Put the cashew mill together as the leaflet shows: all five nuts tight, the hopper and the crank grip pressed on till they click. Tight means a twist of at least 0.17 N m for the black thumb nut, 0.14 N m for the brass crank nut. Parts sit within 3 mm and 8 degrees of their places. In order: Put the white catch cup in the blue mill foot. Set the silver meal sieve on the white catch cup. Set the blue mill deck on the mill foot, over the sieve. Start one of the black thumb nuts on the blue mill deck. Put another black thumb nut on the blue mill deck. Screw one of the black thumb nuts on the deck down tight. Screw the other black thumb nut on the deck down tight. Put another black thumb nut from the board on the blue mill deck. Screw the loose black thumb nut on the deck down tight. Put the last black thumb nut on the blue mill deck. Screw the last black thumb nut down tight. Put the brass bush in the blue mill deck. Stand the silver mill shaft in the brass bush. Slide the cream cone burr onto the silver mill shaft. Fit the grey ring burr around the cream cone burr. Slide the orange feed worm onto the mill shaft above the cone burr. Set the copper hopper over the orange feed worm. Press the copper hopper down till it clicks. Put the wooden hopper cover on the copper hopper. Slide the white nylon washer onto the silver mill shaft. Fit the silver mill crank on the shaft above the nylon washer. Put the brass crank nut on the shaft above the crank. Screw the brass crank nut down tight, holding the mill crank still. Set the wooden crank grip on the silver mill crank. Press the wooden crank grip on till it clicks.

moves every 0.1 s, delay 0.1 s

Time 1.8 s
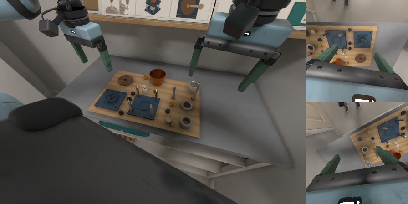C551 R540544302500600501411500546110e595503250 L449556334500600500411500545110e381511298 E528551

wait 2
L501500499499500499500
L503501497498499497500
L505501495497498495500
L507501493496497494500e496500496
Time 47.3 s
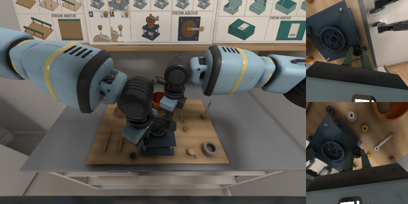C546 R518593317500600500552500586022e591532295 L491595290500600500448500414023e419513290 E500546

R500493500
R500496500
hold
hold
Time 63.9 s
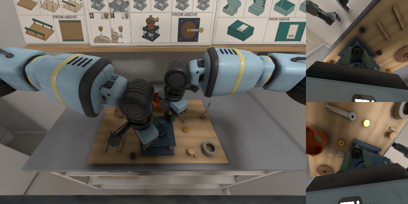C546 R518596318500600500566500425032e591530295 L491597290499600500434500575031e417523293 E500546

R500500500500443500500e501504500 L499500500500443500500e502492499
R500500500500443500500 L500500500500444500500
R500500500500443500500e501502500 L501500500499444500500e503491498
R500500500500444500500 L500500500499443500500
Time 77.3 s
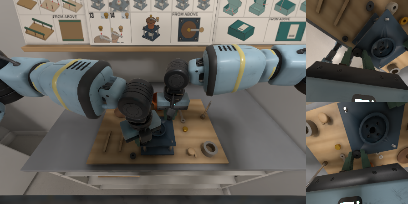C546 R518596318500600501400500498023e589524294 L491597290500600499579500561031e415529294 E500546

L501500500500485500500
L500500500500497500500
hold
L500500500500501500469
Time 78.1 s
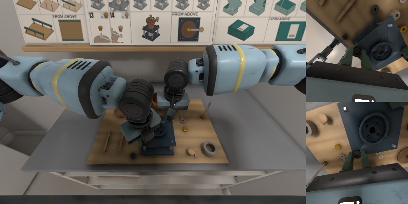C546 R518596317500600501400500498023e589524294 L491597290500600499588500547022e415529294 E500546

L500500499500523500500
hold
hold
L499500499500502500510
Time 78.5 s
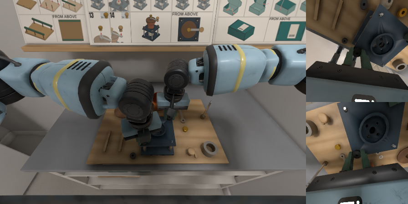C546 R518596317500600501400500499023e589524294 L492597290500600499595500530022e415530294 E500546

hold
L500500499
hold
hold
L500492500500499500500
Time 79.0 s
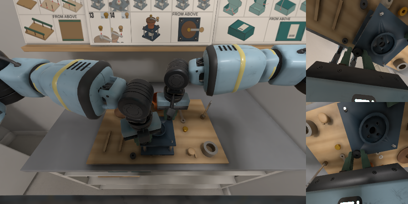C546 R518596318500600501400500499023e589524294 L491597290500600499596500528032e415530294 E500546

L499483501
L493482508498496500500
L485487516496491499505e482494493
L477498526495486498500
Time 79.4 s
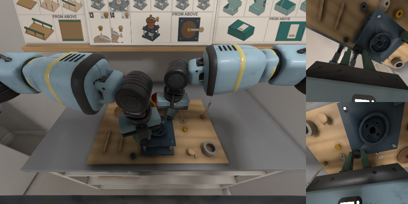C546 R518596318500600501400500499023e589524294 L490592292500600498595501531032e413528293 E500546

L471509533494482497500
L475521536492479496500
L485529536492477495500
L497533534493477495500
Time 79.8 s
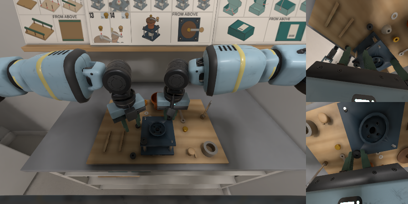C546 R518596318500600501400500499023e589524294 L479595305506599489584500555037e402533289 E500546

L506533533494478495500e506522504
L509529525496484495500e508517504
L507523515498490497500
L504514506500495498500
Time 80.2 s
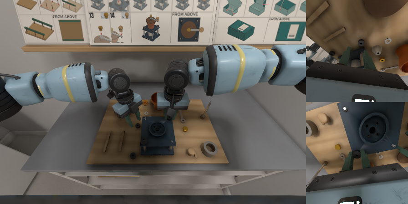C546 R518596318500600501400500499023e589524294 L480609318518597483563501577037e403543290 E500546

hold
L501500500
L501499500500500500500
hold
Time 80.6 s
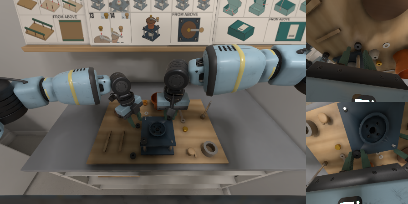C546 R518596318500600501400500499023e589524294 L481613320521597484560501580037e404545291 E500546

R501500499499500500510
hold
hold
hold
L500501500
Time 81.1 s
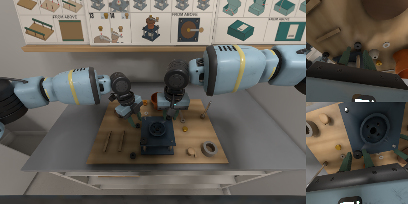C546 R518596317500600500400500499033e589524294 L481613320521597484560501580037e403545291 E500546

R499493500500499500500 L501507500
R500484500500497500500 L502514500
R504480500501488500500 L502517500
R509481498500477500500 L501515500500500500463
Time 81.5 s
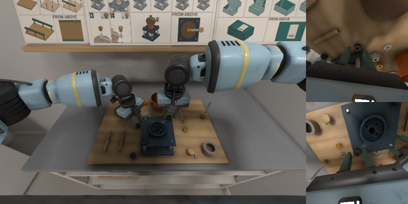C546 R519591317500600501400500490033e590522293 L481617320521597484560501580037e405548291 E500546

R514482496500468500500 L500510500
R520483496500463500500e519496491
R524483495500461500500e522495489 L500500500
R526484494500461499500e524497487
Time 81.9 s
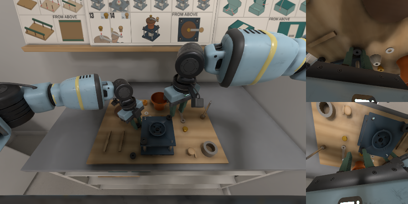C546 R525584316500600501415500448033e596521291 L481620320521596484560501580023e405549291 E500546

R527486494500461499500e524500487
R527486494499461500500e524501486
R528487493499461500500e524502485
R529488493500461499500e524503484
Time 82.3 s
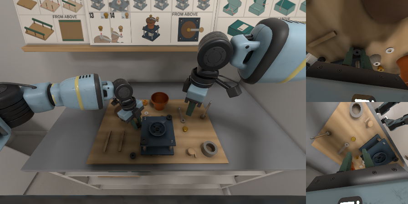C546 R539577313500600501465500406033e610521283 L481620320521597484560501580023e405549291 E500546

R529489493500461499500e523505484
R528488494500461500500e522504483
R529489494500461500500e521504482
R529489494500461500500e520503481
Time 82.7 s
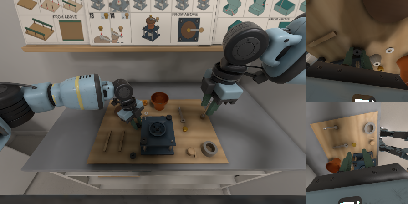C546 R551572310500600501523501403033e620523276 L481620320521597484560501580023e405549291 E500546

R528491493500461500500
R528491494500461499500
R527493494500460499500
R526495494500459500500
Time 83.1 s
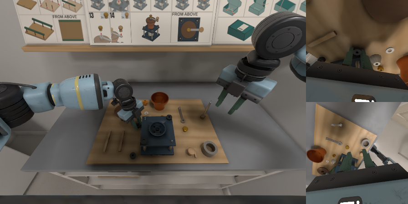C546 R564568307500600501574501433033e628526267 L481620320521597484560501580023e405549291 E500546

R523499495500461500500e513505483
R520502496500463499500
R513505497500470499500
R506508498499479500500
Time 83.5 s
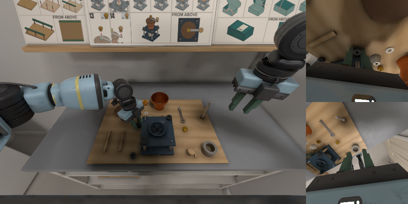C546 R572569306500600501598500480033e633529262 L481620320520597484560501580023e405549291 E500546

R502506500500488500500
hold
hold
L499490499500502500500
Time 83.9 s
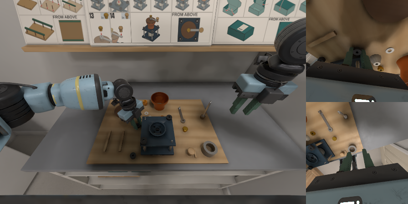C546 R573570306500600501600500490033e634530261 L481620320520597484560501580023e405549291 E500546

L497479497500505500500
L494468492500510500500e493481498
L493462485500515500500e492477497
L497458479500519500500
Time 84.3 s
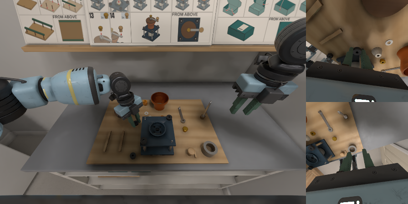C546 R573570306500600501600500490033e634530261 L480609317519597482568500573023e403545290 E500546

L503459475500521501500
L515466473499522501500
L526472473499522500500
L535479473499520500500e532487511
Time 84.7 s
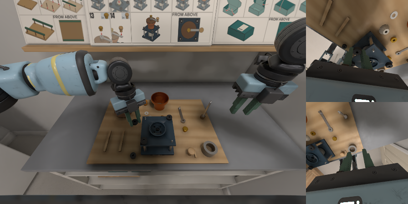C546 R573570306500600501599500490033e634530261 L485592305511597476590501545023e407535292 E500546

L541484474500519500500e540489512
L545491476500518500500e544494511
L547496478500516500500e548497509
L545502481500514500500e547500506
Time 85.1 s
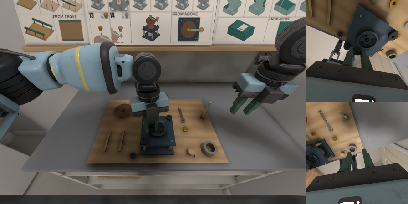C546 R573570306500600501599500490033e634530261 L501587296504597474598501522023e420532296 E500546

L541507484500513499500e543504504
L529510490500510499500
L516511494500507500500
L507506498500504500500
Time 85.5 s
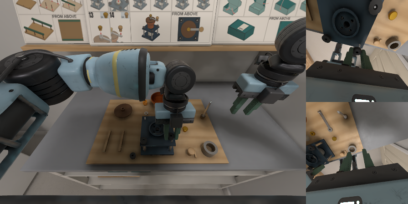C546 R572570305500600501599500490033e634530261 L516590290500597474600501504023e438533298 E500546

hold
L500500500
hold
hold
L500503500
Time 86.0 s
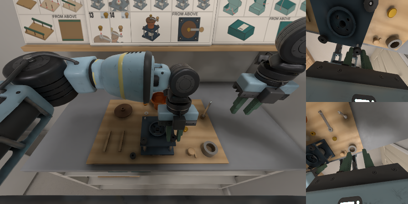C546 R573570306500600501599500490033e634530261 L518591290499596474600501502023e441534298 E500546

L500505500
L500505500
L500504500
L500505500
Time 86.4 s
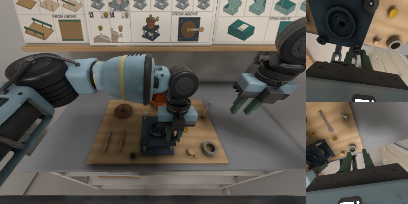C546 R573570306500600501599500490033e634530261 L518593290499596474600501502023e441535298 E500546

L500506500
L500505500
hold
L500500500
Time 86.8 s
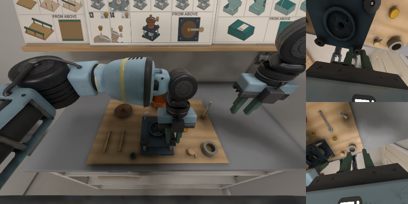C546 R573570306500600501599500490033e634530261 L518595290499596474600501502023e441536298 E500546

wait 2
L500501500
L500502500500500500510
L500501500500500500509
hold
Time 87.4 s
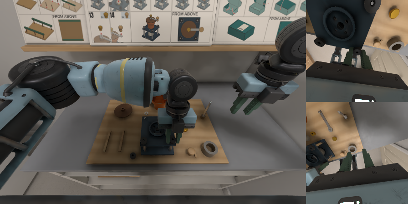C546 R573570306500600501599500490033e634530261 L518595290499596474600501502032e441537298 E500546

hold
R498501499500500500505 L499499500
R489504497 L499490500501501500500
R478507495e491495512 L496480501501502500500
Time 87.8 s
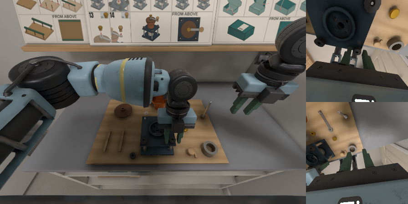C546 R572570305500600501599500490036e634530261 L518595290499597474600501502032e441537298 E500546

R464510492e485493520 L484477503502504499500
R452512489e478494528 L470479506503507499505
R445513487499500500500e469495535 L454483508504510500500e459487496
R442511486e463494537 L443484510505511500500e448487492
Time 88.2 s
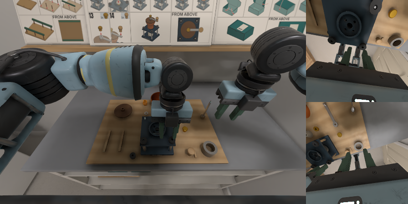C546 R558575302500600501599500490038e627528270 L511587291499597477600500495037e434532298 E500546

R441512485500501500500e458495537 L438488511505510499500e443493488
R443514486e454498534 L437490510505510499500e442497484
R448517488e455501530 L436491510505511499500e442498478
R455521489e459505524 L436493511505511499500e442502474
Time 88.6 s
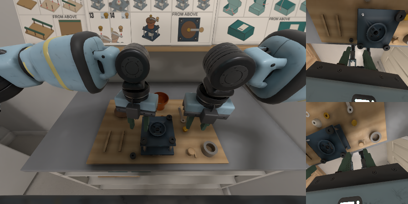C546 R530581295501600501599499489038e604526288 L481580296497599486597500478037e404528289 E500546

R470521492e472508516 L436494511505510499500e445504469
R484519496e485509509 L437496511505510499500e448506465
R494511499500500501500 L442499510505511499500e453507463
L448504509504511499500
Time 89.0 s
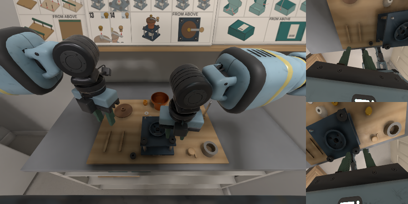C546 R518590292501600501599499489038e595529293 L454578300498600494593500462037e381531274 E500546

L463509506503509499500
L479512504503506499500
L491509502
hold
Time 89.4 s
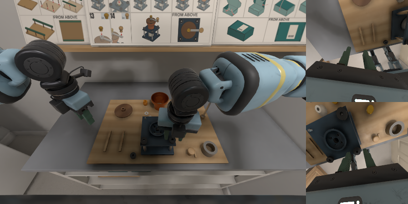C546 R518590292500600500599500489038e595529293 L440582302500600499588500452037e373535266 E500546

hold
hold
R499506499
R499512499
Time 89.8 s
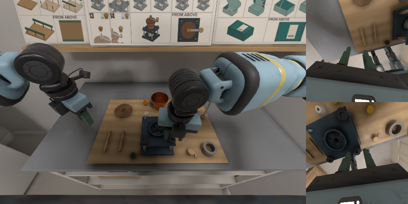C546 R518590292500600501599500489038e595530293 L439583302499600499588500452037e372535266 E500546

R499513499
R500511499500500500463
R500506499
R500502500
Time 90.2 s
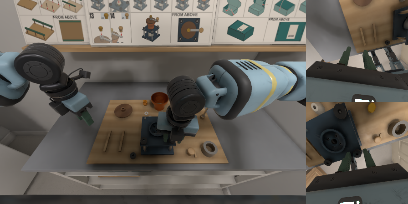C546 R518596292500600500599500489026e594533294 L439583302499600499588500452037e373535266 E500546

hold
hold
hold
L510508496
R500500500500500500500 L522516490
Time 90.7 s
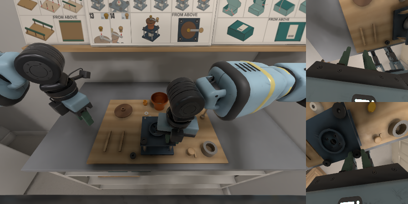C546 R518596292500600500599500489024e594533294 L439583302499600499588500452037e372535266 E500546

L536523484
L546527479e527506529
L552530476e536507534
L553530476e543511535
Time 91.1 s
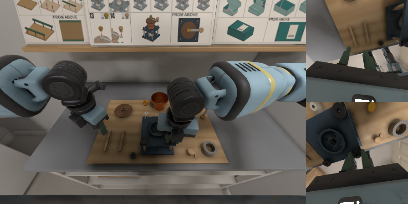C546 R518595291500600500599500489024e595532294 L457593295499600499588501452037e385538278 E500546

L550533477e544517531
L543535480500501499500e543520525
L529532486
L515525493
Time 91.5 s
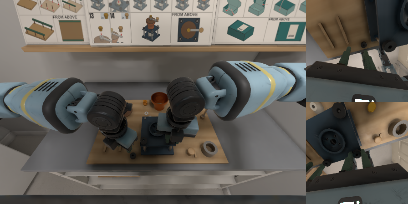C546 R518595291500600500599500489024e594532294 L475606286499600500587501451037e399544288 E500546

L506514498
hold
hold
hold
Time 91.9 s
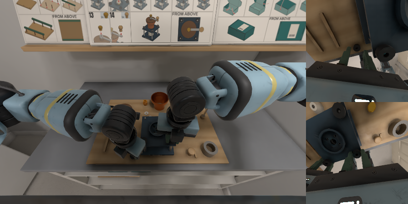C546 R518595291500600500599500489024e595532294 L480612284500600500587500451037e403548290 E500546

L499508500
L499517500
L499519500
L500514500500500500463
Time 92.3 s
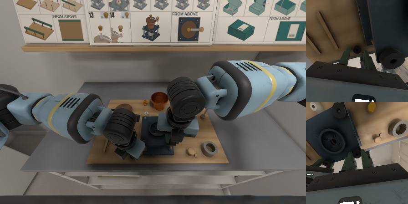C546 R518595291500600500599500489024e595532294 L479618284500600499587500451037e403551290 E500546

L500507500
L500502500
hold
hold
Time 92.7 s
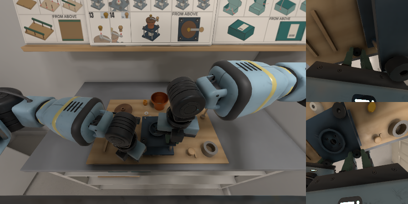C546 R518595291500600500599500489024e595532294 L479620284500600499587500451023e403552290 E500546

hold
L500490499500496500500
L500479498500491500500
L501471496500482500500
L500469495500472500500
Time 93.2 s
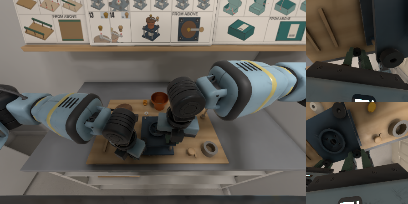C546 R518595291500600500599500489024e595532294 L479614284500600500592500460023e403550290 E500546

L500470497500465500500e500483500
L500473499499461500500e501483500
L501476502499459500500
L500481505500458501500
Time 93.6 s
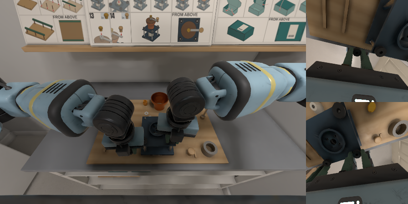C546 R518595291500600500599500489024e594532294 L480602283500600500599500513023e403544290 E500546

L500485509500458500500
L500489511500458500500
L501492514500457500500e500493500
L502495516500457500500e500493500
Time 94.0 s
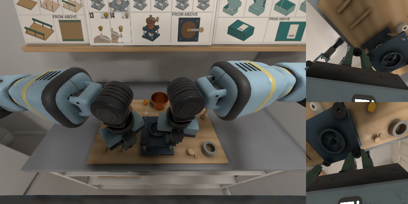C546 R518595291500600500599500489024e595532294 L480595288499600500566500575023e403540290 E500546

L502497517500458500500e503497501
L503498519500458500500e502498501
L504499521500459500500e505498502
L506499522500459500500e507497503
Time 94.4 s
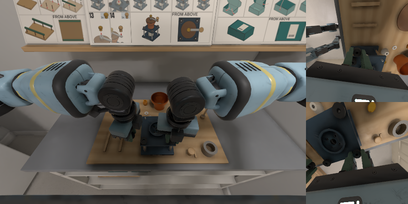C546 R518595292500600500599500489024e594533294 L481594295499600500516501599023e403539291 E500546

L507500521500459500500
L507498522501459500500
L509497522501459500500
L510497522500460500500
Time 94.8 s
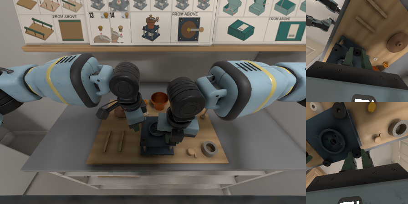C546 R518595291500600500599500489024e595532294 L484593306499600500448500586023e408538293 E500546

L511496521500460500500e513494504
L512495519501459500500e515493504
L513494516501461500500e515494504
L511497513500464499500e512496503
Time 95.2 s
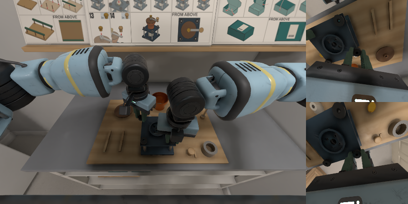C546 R518595292500600500599500489024e594533294 L488592314499600500412499547023e413536294 E500546

L508500508500472499500e508499502
L504503504500481500500
L501503501500490500500
L500501500
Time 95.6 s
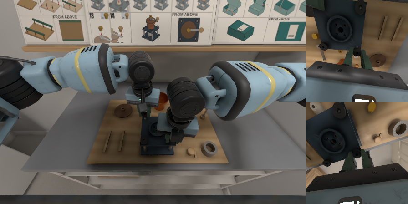C546 R518595292500600500599500489024e594533294 L491592317499600499401499512023e417536295 E500546

hold
hold
L500503500
L500506500
L500506500
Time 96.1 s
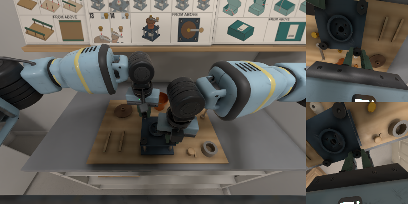C546 R518595292500600500599500489024e594533294 L491593317500600500401500511023e417537295 E500546

L500504500
L500505500
L500506500
L500504500
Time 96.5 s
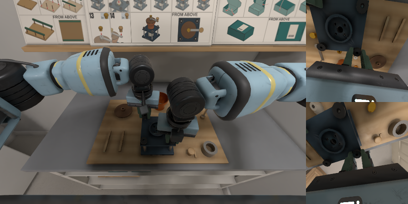C546 R518595292500600500599500489024e594533294 L491595317499600499401500511023e417538296 E500546

hold
hold
R500501501500524500505 L500500500500523500506
R500501501500547500500e499496500 L500501500501547500500e500501500
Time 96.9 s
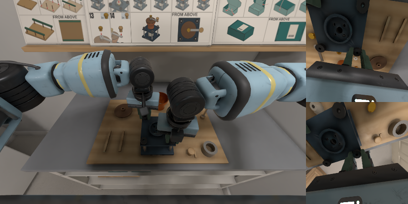C546 R518595292500600500599500489024e594533294 L491596317500600499401500511022e417538296 E500546

R500501501500556500500 L500501500501556500500
R500501501500557499500 L500501500500556501500
R500501500500557499500e498495500 L499501500500557501500e501501500
R500501500500557500500 L499501500500557500500
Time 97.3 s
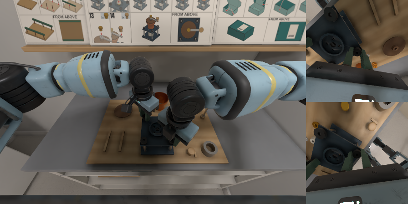C546 R518595292500600500555500417024e594530294 L491596316499600500444500583023e417539296 E500546

R500501500500557500500 L499501500500557500500
R500501500500557500500e499495500 L499501500500557501500e500500500
R500501500500556499500 L499501500500556501500
R500501500500557499500 L499501500500556500500
